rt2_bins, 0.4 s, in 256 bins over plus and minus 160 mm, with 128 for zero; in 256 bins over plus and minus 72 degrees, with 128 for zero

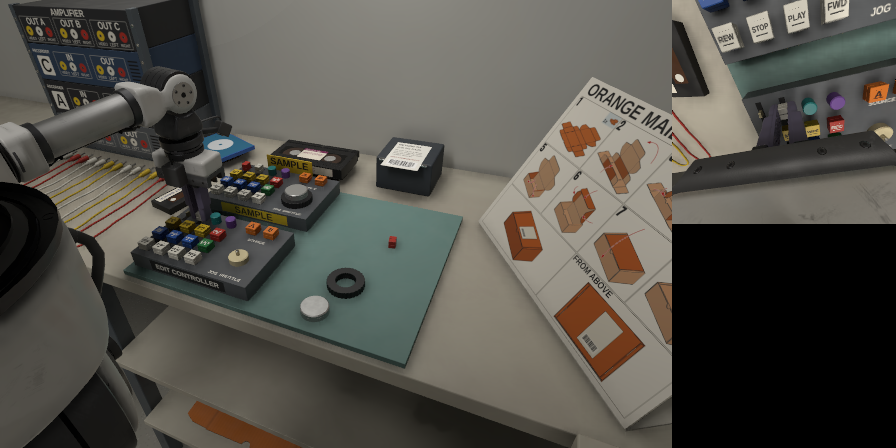R 664 361 38, 1 0 -100, 12 -99 0, 12. Base. Camera 227 -218 470, 69 45 -57, 52 -85 -4

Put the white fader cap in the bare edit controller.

0 128 128 136 128 128 129 192 128 128 128
